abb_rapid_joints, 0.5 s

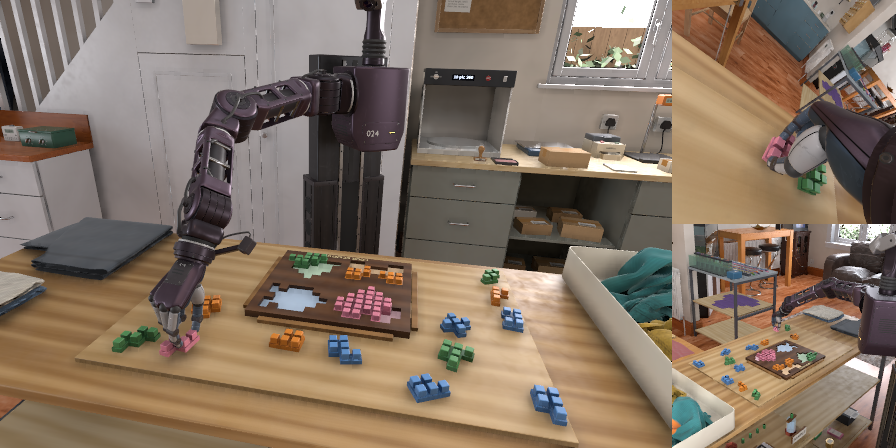R joints 82 63 -120 53 76 -31 55, 520 -575 46, 0 0 -100, 71 -70 0, 16, tips 13 19 104, 13 57 105, 6 37 56, -8 33 51, -18 33 46. Torso joints 697. Base. Camera 1087 -582 444, -85 39 -36, 41 91 3
MoveAbsJ [82.1,63.3,-119.8,52.9,76.0,-30.6,55.3], vmax, fine, tool0;
g_MoveTo 15.7;
Set_thumb [12.7,18.9,104.2];
Set_index [12.8,57.5,105.4];
Set_middle [5.6,37.0,55.7];
Set_ring [-8.0,33.2,50.6];
Set_little [-17.5,32.8,45.6];
Set_torso [696.8];
Set_base [0.0,0.0,0.0];

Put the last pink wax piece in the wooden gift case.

MoveAbsJ [91.9,66.4,-122.1,75.1,57.7,-42.7,75.2], vmax, fine, tool0;
g_MoveTo 1.0;
Set_thumb [13.6,30.7,101.5];
Set_index [14.7,45.3,102.3];
Set_middle [5.7,38.0,53.1];
Set_ring [-7.9,34.1,48.0];
Set_little [-17.6,33.8,43.4];
Set_torso [697.7];
Set_base [0.1,0.1,0.0];
